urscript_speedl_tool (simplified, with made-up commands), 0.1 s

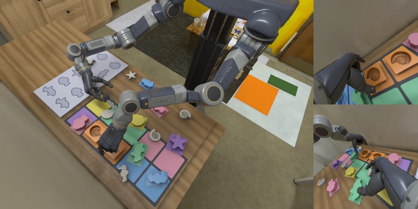R -198 667 479, 83 55 -14, -24 10 -97, 44, tips 15 6 125, 15 87 126, 6 43 74, -10 40 66, -21 39 60. L -147 701 240, 0 100 0, 63 0 78, 61, tips 15 4 124, 15 -99 125, 6 -43 74, -10 -40 66, -21 -39 60. Base. Camera 783, 5 84 53, 100 -6 0

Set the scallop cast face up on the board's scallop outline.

right: speedl(in_tool([-0.016, 0.046, 0.015, 0.08, -0.61, -0.37]), a=5)
right: rq_move(139)
right: set_thumb([0.000, 0.000, 0.000])
right: set_index([0.000, 0.000, 0.000])
right: set_middle([0.000, 0.000, 0.000])
right: set_ring([0.000, 0.000, 0.000])
right: set_little([0.000, 0.000, 0.000])
left: speedl(in_tool([0.000, 0.000, 0.000, 0.00, 0.00, 0.00]), a=5)
left: rq_move(94)
left: set_thumb([0.000, 0.000, 0.000])
left: set_index([0.000, 0.000, 0.000])
left: set_middle([0.000, 0.000, 0.000])
left: set_ring([0.000, 0.000, 0.000])
left: set_little([0.000, 0.000, 0.000])
set_base([0.000, 0.000, 0.00])
